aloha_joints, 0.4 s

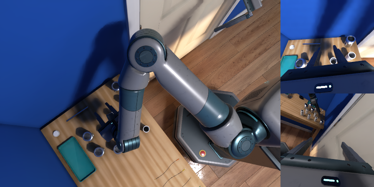R joints 72 32 -36 136 -96 82 -3, 482 -8 289, 30 77 -56, 91 -7 40, 128. L joints 120 9 117 135 121 82 -145, 465 552 77, 70 7 -71, 11 -99 0, 52. Torso joints 578. Camera 267 497 1051, 16 -13 -98, -60 -80 0
[2.089, 0.159, 2.034, 2.359, 2.117, 1.436, -2.535, 0.41, 1.259, 0.566, -0.627, 2.365, -1.677, 1.431, -0.045, 1.00, 0.578]

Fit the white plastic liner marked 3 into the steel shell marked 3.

[2.110, 0.150, 2.004, 2.414, 2.102, 1.459, -2.562, 0.41, 1.259, 0.567, -0.627, 2.366, -1.677, 1.431, -0.045, 1.00, 0.578]
